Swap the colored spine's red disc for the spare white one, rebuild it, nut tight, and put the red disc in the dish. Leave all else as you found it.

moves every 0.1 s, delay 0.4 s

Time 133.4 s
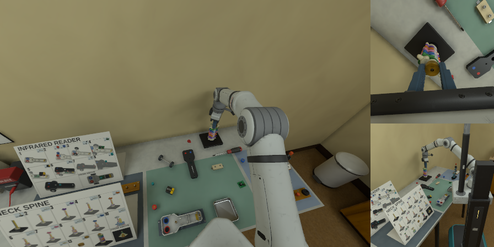C547 R543661394500600500440500420026e547568308 E550546

R500500499500558500500
R500500499501556500500
R500500499501546500500
R500500499500533501500
R500500499500522501500
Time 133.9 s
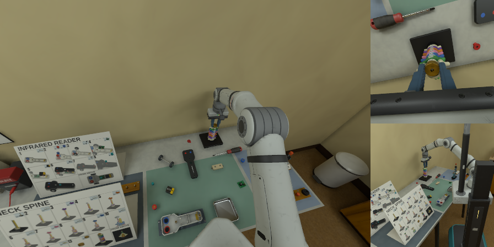C547 R543661394500600500401500513026e547568308 E550546

R500500499500514500500
R500500500500498500500
hold
hold
hold
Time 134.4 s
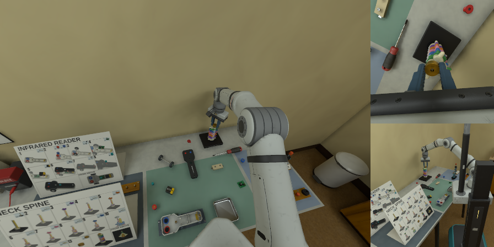C547 R543662394500600500430500571026e547568308 E550546

R500500500500500500490
R500500500500500500512
hold
hold
hold
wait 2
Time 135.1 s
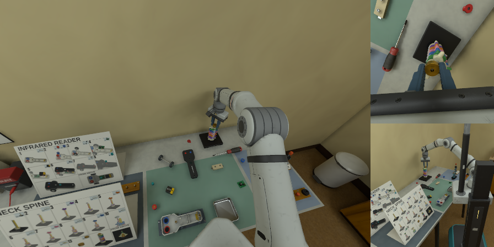C547 R543662394500600500426500567026e547569308 E550546

R500492500
R500485500
R499481500501502503500
R496483500502505508500
R492486500504509515500
R487489500506513521503
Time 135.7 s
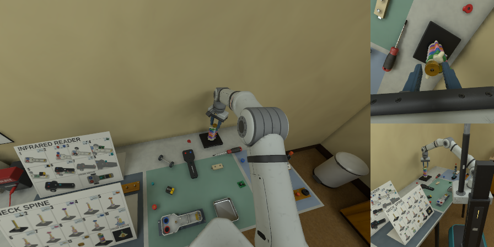C547 R543659394500600500426500567037e547567307 E550546

R482494500505517524500
R480499500504520526500
R479504501503522525500
R481505501502523524500
R481507500501524523500
